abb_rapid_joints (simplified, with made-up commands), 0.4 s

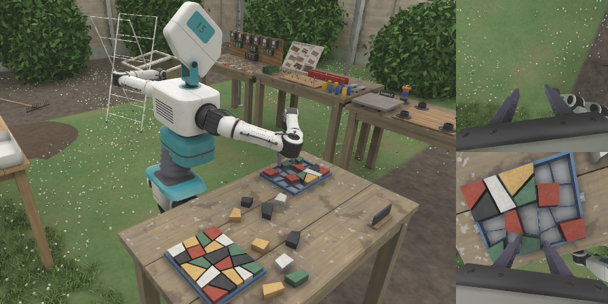R joints 71 55 -73 105 -100 94 -21, 448 -276 43, 0 0 -100, -93 36 0, 62. L joints 82 115 -88 101 -88 83 15, 222 625 70, 0 0 -100, 49 -87 0, 68. Torso joints 369. Base. Camera -665 -1284 873, 53 71 -47, 81 -59 1
T_ROB_R: MoveAbsJ [70.5,55.4,-72.8,105.4,-100.4,93.9,-20.8], v10, fine, tool0;
T_ROB_R: g_MoveTo 62.0;
T_ROB_L: MoveAbsJ [81.6,115.3,-88.1,100.8,-87.6,83.4,14.7], v10, fine, tool0;
T_ROB_L: g_MoveTo 67.6;
Set_torso [368.8];
Set_base [0.0,0.0,0.0];

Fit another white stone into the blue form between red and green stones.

T_ROB_R: MoveAbsJ [70.2,67.3,-69.6,115.4,-96.1,95.0,-14.5], v200, fine, tool0;
